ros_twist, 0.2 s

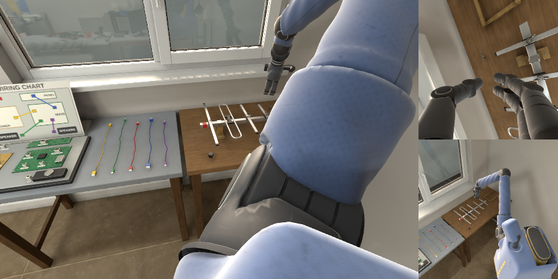R 246 -1092 195, 12 -43 -90, -18 88 -44, 21, tips 0 -23 177, 15 21 178, -15 21 178. Base. Head -63 40. Camera 89 -85 654, 35 -68 -64, -89 -45 0

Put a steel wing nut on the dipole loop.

twist: {linear: {x: -0.053, y: -0.207, z: -0.081}, angular: {x: 0.24, y: 0.30, z: 1.19}}
gripper: {position: 0.021}
thumb: {thumb_x: 0.000, thumb_y: 0.000, thumb_z: 0.000}
index: {index_x: 0.000, index_y: 0.000, index_z: 0.000}
middle: {middle_x: 0.000, middle_y: 0.000, middle_z: 0.000}
cmd_vel: {linear: {x: 0.000, y: 0.000}, angular: {z: 0.00}}
head: {pan: 0.00, tilt: 0.00}
